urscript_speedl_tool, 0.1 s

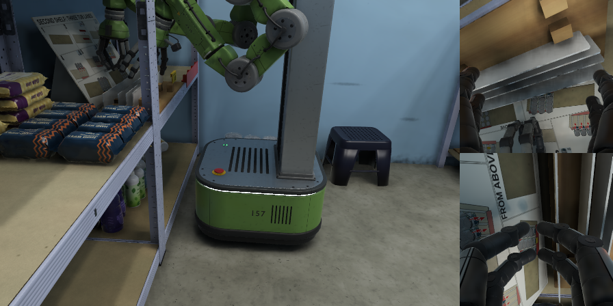R -384 231 1274, -11 99 2, 98 11 -13, 7, tips 18 -15 146, 18 8 145, -18 9 145, -18 -8 145. L -265 226 1189, -40 91 12, -47 -9 -88, 126, tips 18 74 147, 18 -74 147, -18 -74 147, -18 74 147. Base. Camera 817, 1 39 92, 100 -3 0

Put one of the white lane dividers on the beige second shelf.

speedl(in_tool([-0.036, -0.001, 0.000, -0.02, 0.03, -0.12]), a=5) # right
rq_move(255) # right
set_thumb([0.000, -0.020, 0.013]) # right
set_index([0.000, 0.034, 0.016]) # right
set_middle([0.000, 0.029, 0.016]) # right
set_ring([0.000, -0.034, 0.016]) # right
speedl(in_tool([0.000, 0.000, 0.000, 0.00, 0.00, 0.00]), a=5) # left
rq_move(0) # left
set_thumb([0.000, 0.000, 0.000]) # left
set_index([0.000, 0.000, 0.000]) # left
set_middle([0.000, 0.000, 0.000]) # left
set_ring([0.000, 0.000, 0.000]) # left
set_base([0.000, 0.000, 0.00])
